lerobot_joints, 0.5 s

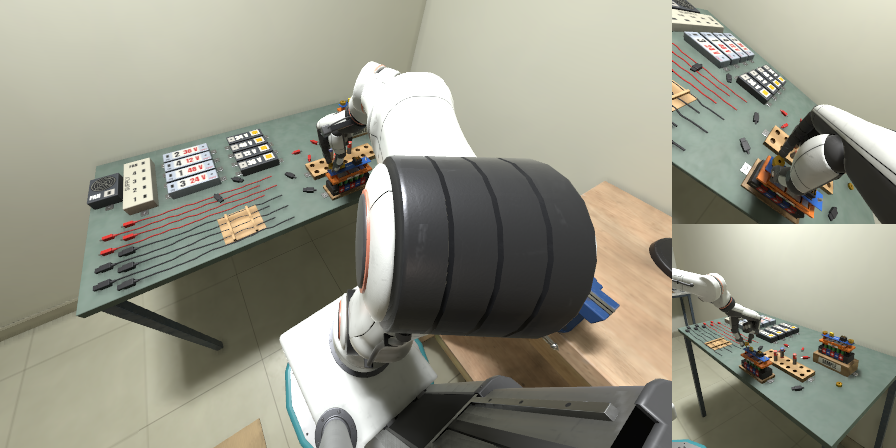R joints 35 -12 120 17 52 -66, 499 -188 133, 2 -1 -100, 100 1 2, 7, tips 22 48 176, 22 88 178, 10 64 89, -14 60 80, -31 60 72. Torso joints 351. Base. Camera 3 116 589, 50 -32 -80, -54 -84 0
{"j1.pos": 34.8, "j2.pos": -12.4, "j3.pos": 119.5, "j4.pos": 16.8, "j5.pos": 51.7, "j6.pos": -65.9, "grip.pos": 5, "thumb_x.pos": 21.7, "thumb_y.pos": 47.8, "thumb_z.pos": 176.3, "index_x.pos": 21.7, "index_y.pos": 88.2, "index_z.pos": 177.8, "middle_x.pos": 9.6, "middle_y.pos": 64.1, "middle_z.pos": 88.8, "ring_x.pos": -14.1, "ring_y.pos": 60.3, "ring_z.pos": 79.8, "little_x.pos": -31.3, "little_y.pos": 59.6, "little_z.pos": 72.3, "t1.pos": 350.7, "forward.pos": 0.0, "left.pos": 0.0, "turn_left.pos": 0.0}

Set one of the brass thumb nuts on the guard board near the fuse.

{"j1.pos": 35.3, "j2.pos": -12.1, "j3.pos": 120.8, "j4.pos": 19.6, "j5.pos": 50.2, "j6.pos": -68.4, "grip.pos": 0, "thumb_x.pos": 23.0, "thumb_y.pos": 57.8, "thumb_z.pos": 173.5, "index_x.pos": 22.6, "index_y.pos": 79.3, "index_z.pos": 175.4, "middle_x.pos": 9.5, "middle_y.pos": 64.1, "middle_z.pos": 88.7, "ring_x.pos": -14.7, "ring_y.pos": 59.8, "ring_z.pos": 80.4, "little_x.pos": -30.7, "little_y.pos": 59.6, "little_z.pos": 72.1, "t1.pos": 350.7, "forward.pos": 0.0, "left.pos": 0.0, "turn_left.pos": 0.0}
